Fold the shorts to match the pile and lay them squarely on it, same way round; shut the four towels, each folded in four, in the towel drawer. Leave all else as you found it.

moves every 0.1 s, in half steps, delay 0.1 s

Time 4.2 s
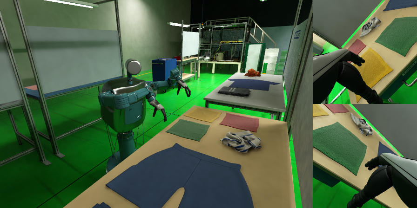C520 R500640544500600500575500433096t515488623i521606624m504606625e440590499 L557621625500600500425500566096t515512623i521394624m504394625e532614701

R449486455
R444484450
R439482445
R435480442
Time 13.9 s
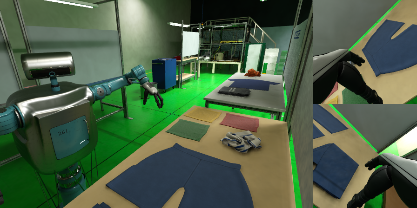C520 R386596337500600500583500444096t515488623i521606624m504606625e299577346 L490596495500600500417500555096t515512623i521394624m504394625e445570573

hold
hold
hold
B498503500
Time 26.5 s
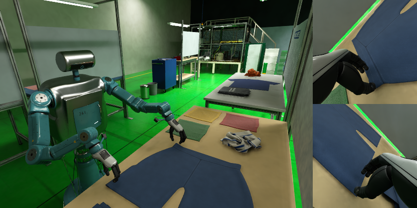C520 R442653410500600501583500444036t516522624i521571625m504575625e354631424 L527653482500600500418500557036t516477624i521429625m504425625e461616551

R500522500 L499522498
R500518500 L500520500
R500514500 L500516500i500499500
R500512500 L500512500
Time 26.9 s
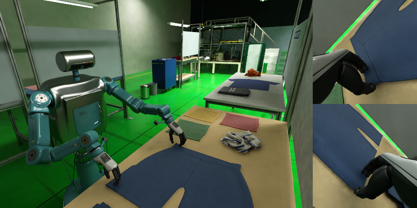C520 R442657410500600500583500444041t515519624i521574626m504576625e353633425 L526657482500600500418500557041t515481624i521425626m504425625e460618550

L500506500
hold
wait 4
R500502500 L502502499
R500504500 L502504499
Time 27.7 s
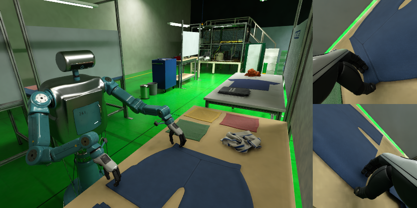C520 R442659410500600500583500444041t515519624i521575626m504576625e352633426 L526659482500600500418500557041t515481624i521425626m504425625e459618550

R500508500 L500506500
R500508500 L500508500
R500508500 L500508500
R499506498 L500506500
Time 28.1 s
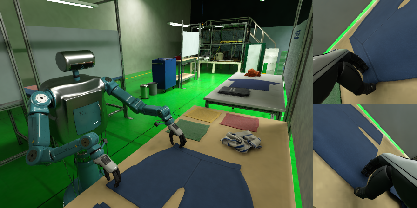C520 R442660410500600500583500444041t515519624i521575626m504576625e352634426 L527660482500600500418500557041t515481624i521425626m504425625e459618550

R499506498 L500508500
R500508500 L500508500
R500508500 L500508500
R500508500 L500508500
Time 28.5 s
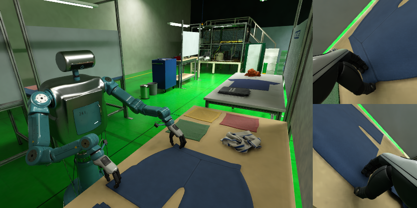C520 R442661410500600500583500444041t515519624i521575626m504576625e352634426 L527661482500600500418500557041t515481624i521425626m504425625e459618550

R500508500498502501500m500499500 L500508500
R500508500 L500510500m500499500
R500500500500500500500i500501500 L500500500
L500500500
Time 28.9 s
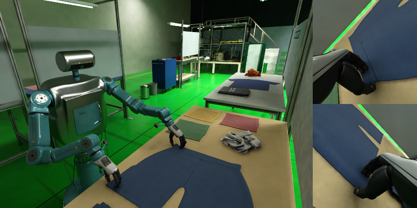C520 R442662410500600499582499443041t515519624i521574625m504575625e351634427 L527662482500600499418501557041t515481624i521425625m504426625e459619550

Lm500499501
Ri500501500
hold
Ri500501500 Lm500499501
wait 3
R500502500 L500504500m499498500
R500504500
R500506500 L500506500
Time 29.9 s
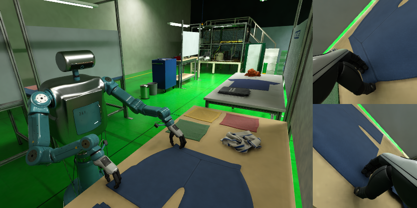C520 R442662410501600500582499443041t515519624i521575625m504575625e351634427 L527662482500600500418500557041t515481624i521425625m504425625e459618550

Lm500498500
R500506500 L500508500
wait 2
Rt500503500i500497500m500496500 Lt500497500i500504500m500503500
R500508500t500504500i500495500m500495500 Lt500496500i500505500m500504500
Rt500504500 Lt500496500m500504500
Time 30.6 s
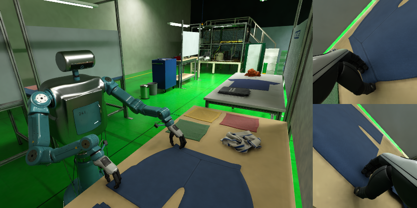C520 R442662410501600499582499443040t515519624i521574625m504575625e351634427 L527662482501600499418501557040t515481624i521426625m504425625e459619550

Rt500504500i500495500m500495500 L498508501t500496500i500505500m500504500
Ri500495500 Li500505500m500504500
Rt500503500i500495500m500495500 Lt499496500i500505500m500504500
Rt500503500i500495500m500496500 L498510501i500506500m500504500
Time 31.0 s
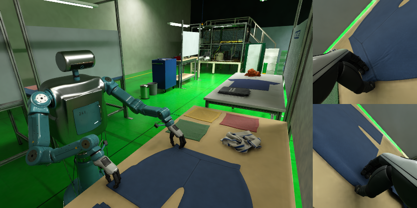C520 R442662409501600499582499443031t516524624i521569625m504569625e351634427 L527662481501600499418501557032t516477624i521430626m504430625e459619550

Rt499504500i500495500m500495500 Lt500496500i500506500m500504500
Rt499504500i500495500m500495500 Lt500496500i500506499m500504500
Rt500504500i500494500m500495500 L499510503t500496500i500507499m500504500
Rt500504500i500494500m500495500 Lt500496500i500506500m500504501
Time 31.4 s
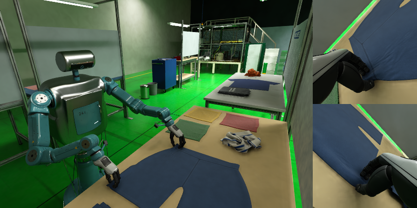C520 R442662409501600499582498443022t515528624i521564626m504565625e351634427 L527662481501600499418501557023t515473624i521435626m504435625e459619550

Rt500504500i500494500m500495500 Lt500495500m500504501
Rt500504500i500493499m500495500 Li500506500m500504500
Rt500504500i500493499m500495500 Lt499495500i500507500m500506500
Rt500505500i500494500m500495500 Lt499495500i500507500
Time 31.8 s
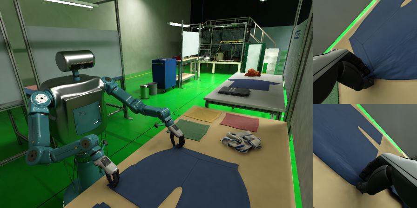C520 R442662409501600499582499443012t515532624i521558626m504559625e351634427 L527662481501600499418501557014t516469625i521440626m504440625e459618550

Rt500505500i500495500m500495500 Lt499494500i500508499m500505500
Rt500505500i500494499m500495500 L499510503t499493499i500509498m500506499
R497508499t500506500i500493498m500495500 Lt499497499i500504499m500507499
Rt500507499i499498499m500495500 Lt499492498i500505498m500503499
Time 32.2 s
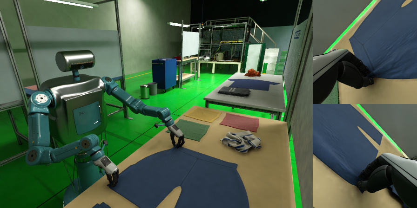C520 R442662409501600499582499443003t515535625i522553626m504553625e351634427 L527661481501600499418501557007t516467626i521446626m504444626e459618550

Rt500503499m500494499 Lt501477492i498515494m501507496
Rt501515496i499490497m500496498 Lt503463484i497523489m501511494
Rt503529488i498480492m500492495 Lt504459479i497527486m501513493
Rt505540479i497473486m501488492
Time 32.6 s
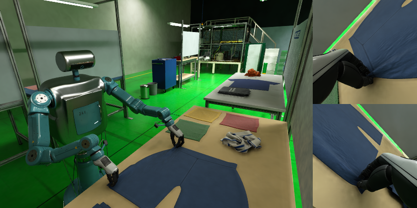C520 R442662410501600500582499443001t515536625i521553626m504550626e351634427 L527662481500600499418501557003t516465625i521448626m504447625e459618550

R500508500t505542477i496472485m501486492
Lt504460479
Li496527486
hold
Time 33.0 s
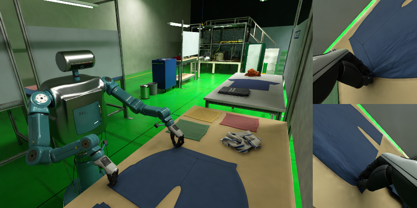C520 R442662410501600500582499443000t515537625i522552626m505550625e351634427 L527662481500600499418501557002t516464625i522448626m505447625e459618550

hold
Li496528485
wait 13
R498502501 L499504503
R497492502 L498494504503498501500
R493480504501500502500 L494484506
R492470506 L490474509
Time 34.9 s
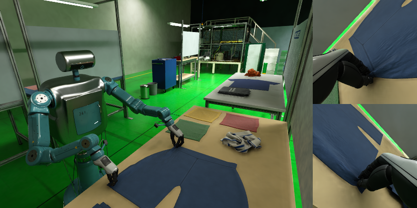C520 R441661410500600500582500443000t516537625i522552626m506550625e351634427 L526661482500600500417500556002t516464625i522448626m505448625e459618550

R487470509 L485472513
R483472511 L482476512
R480476513 L480480513
R478478515 L477482516
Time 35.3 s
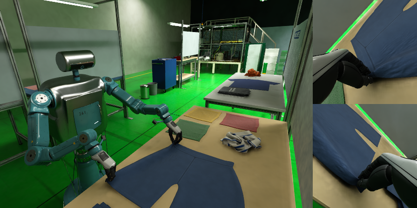C520 R439655412500600500582500443000t516537625i522552626m506550625e351633425 L523656484500600500417500556001t516464625i522448626m505448625e459620553

R478482517 L474486515
R476484518 L474488515
R480488516 L478492515
R485492513 L483496511
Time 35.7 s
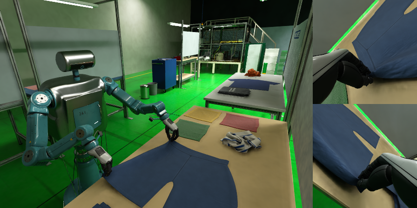C520 R434651416500600500582500443000t516537625i522552626m506550625e347634425 L518652487500600500417500556001t516464625i522448626m505448625e458624559

hold
L498500501
hold
hold
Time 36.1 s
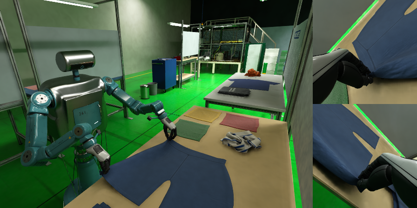C520 R432650417500600500582500443000t516537625i522552626m506550625e347634425 L516652488500600500417500556001t516464625i522448626m505448625e458625560

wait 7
R492494506 L493498504
R485488510 L485496510
R480484513 L480494513
R477480516 L477492516
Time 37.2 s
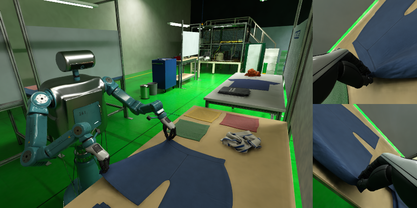C520 R431649418500600500582500443000t516537625i522552626m506550625e346634425 L515651489500600500417500556001t516464625i522448626m505448625e457626561

R473476518499498503500 L473490518
R472472519 L468490521
R470468520 L467488522
R470466520 L467486522500502500500
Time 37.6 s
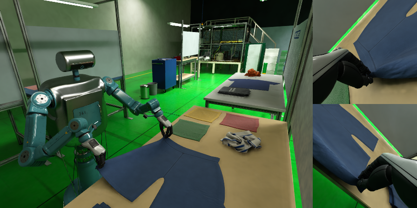C520 R426644421499600500583500444000t516537625i522552626m506550625e344634424 L509650493500600500417500556001t516464625i522448626m505448625e456629565

R470462520 L467484522
R472460519 L466484525
R475458517e504478481 L467482522
R477456516e503466469 L467482522
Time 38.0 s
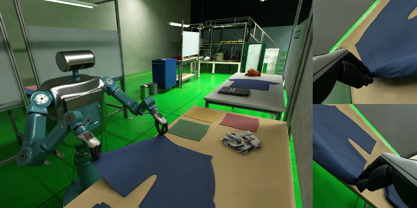C520 R419636425499600500583500444000t516537625i522552626m506550625e344632422 L502646498501600500418500557001t516464625i522448626m505448625e454631570

R478456515e504460466 L468480521
R481454515e508458468 L467480522
R485452513e507450464 L468478521
R485452510e502440460 L470478523
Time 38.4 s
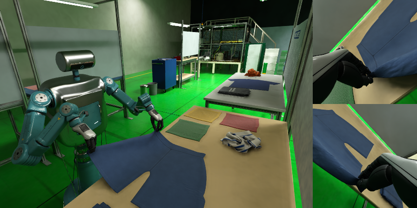C520 R415627429499600500583500444000t516537625i522552626m506550625e345625416 L495642502501600500418500557001t516464625i522448626m505448625e453632574

R485452510e499432460 L470478520
R485450510e499430462 L470476520
R487452509e499436469 L472476519
R490456507e502442477 L473476518
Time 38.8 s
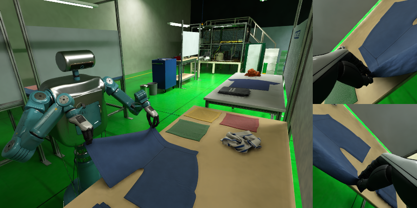C520 R412617431499600499583500444000t516537625i522552626m506550625e346611408 L488638507500600500418500557001t516464625i522448626m505448625e453633577

R493460504e502450482 L477478516
R495464503e503458486 L481482515
R497470502e503466491 L486484512e508490509
R498476501e501474494 L488488508e512486511
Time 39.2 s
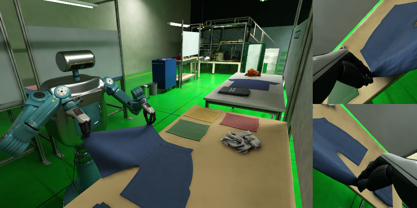C520 R410608432499600500583501444000t516537625i522552626m506550625e346600404 L483633510500600500418500557001t516464625i522448626m505448625e453633578

Re499486496 L492492503e509492506
R500496500 L498498501
L500500500
hold
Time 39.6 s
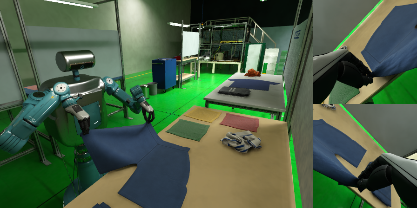C520 R410605432499600500583501444000t516537625i522552626m506550625e346596403 L482631511500600500418500557001t516464625i522448626m505448625e455631579

hold
hold
hold
hold
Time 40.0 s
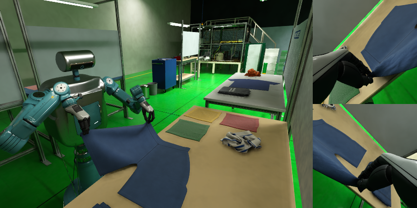C520 R410605432499600500583501444000t516537625i522552626m506550625e346596403 L482631511500600500418500557001t516464625i522448626m505448625e455631579

hold
hold
hold
hold
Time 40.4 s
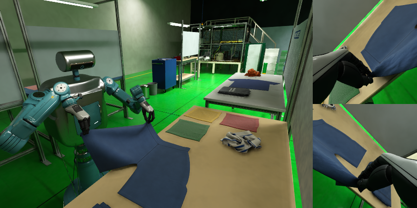C520 R410605432499600500583501444000t516537625i522552626m506550625e346596403 L482631511500600500418500557001t516464625i522448626m505448625e455631579

hold
hold
hold
hold
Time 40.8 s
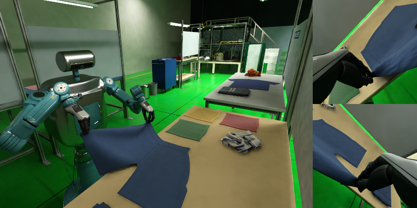C520 R410605432499600500583501444000t516537625i522552626m506550625e346597403 L482631511500600500418500557001t516464625i522448626m505448625e455631579

hold
hold
hold
hold
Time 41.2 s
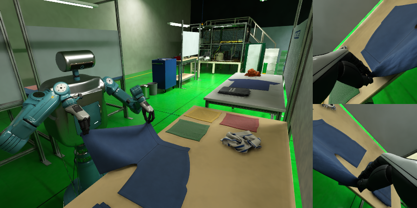C520 R410605432499600500583501444000t516537625i522552626m506550625e346596403 L482631511500600500418500557001t516464625i522448626m505448625e455631579

hold
hold
hold
hold
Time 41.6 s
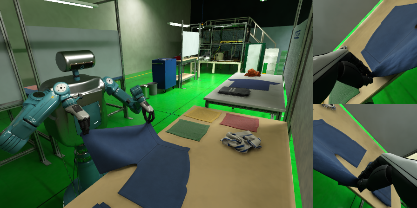C520 R410605432499600500583501444000t516537625i522552626m506550625e346596403 L482631511500600500418500557001t516464625i522448626m505448625e455631579

R508496494501500502500 L505498497502500503500e508490497
R520494487502500503500e505486497 L510498493504500507500e517482493
R530490480503500505500e504474495 L517498489507500510500e521476488
R534490475506500506500e507468496 L520498487508500512500e523474484
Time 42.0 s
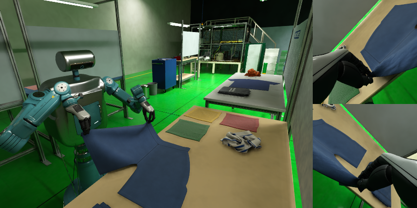C520 R412604431498600501583502444000t516537625i522552626m506550625e347595403 L483631510498600502418497557001t516464625i522448626m505448625e456629578

R540488470506500506500e509462496 L523496484509500513500m500512494e527466482
R547490466506500508500e515458497 L526498485510500515500e529460483
R551490465506500508500e519456499 L529496483511500517500e529454483
R550492466507502507500e524466503 L529496483511500517500e528454481
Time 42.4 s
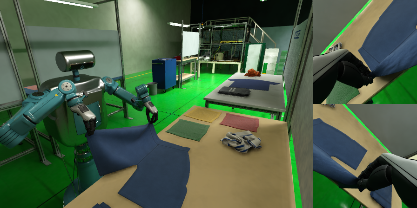C520 R420602425492600505582509444000t516537625i522552626m506550625e349588402 L487631508488599508419485556001t516465625i522449626m507448625e462622575

R550494466507502507500 L527496482510500515500e524454479
R551496465506500508500 L527498482510500515500e522454478
R551498465507500510500 L528498481511500517500e519454475
R551500465507500510500 L529498483511500517500e517454472
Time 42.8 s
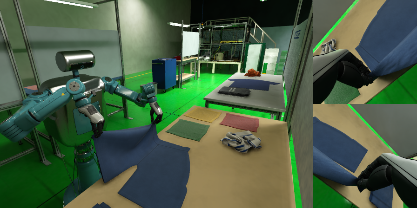C520 R430601418486598510581517444000t515537625i522552626m506550625e356582404 L493630504476596517421471554001t516465625i521449626m507449625e467612570

R551502465508500512500 L528498481510500515500e515452468
R553504467508500512500 L529498483510500515500e511452466
R551506468508500512500 L528498484510500515500e507456457
R550506466508500512500 L527498482510500515500
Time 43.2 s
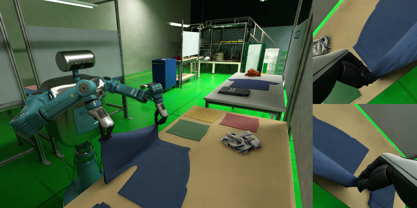C520 R442601410476596517579529446000t515537625i522551626m506550625e371578410 L499629500463590525426456551001t516465625i521449626m507449625e471600561

R546506469507500510500 L525498483509500513500
R540508473506500508500 L520498487508500512500
R532506479504500507500 L517498489507500510500
R523504484503500505500 L512498492506500506500
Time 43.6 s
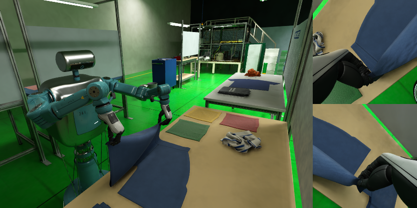C520 R451603405469593521576538448000t515537625i522551626m506550625e380574416 L503629498455584530431446548001t516465625i521449626m507449625e470594553

R512504489 L507500496504500502500
L503500501
hold
hold
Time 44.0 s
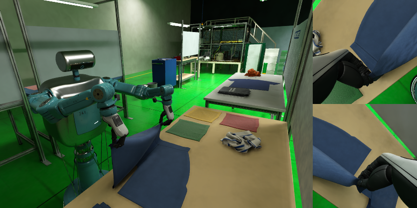C520 R454604403467592523576540448000t515537625i522551626m506550625e385572421 L505629496453582533432443546001t516465625i521449626m507449625e469591548

hold
R498498501
L498500501
R497500502 B501500500
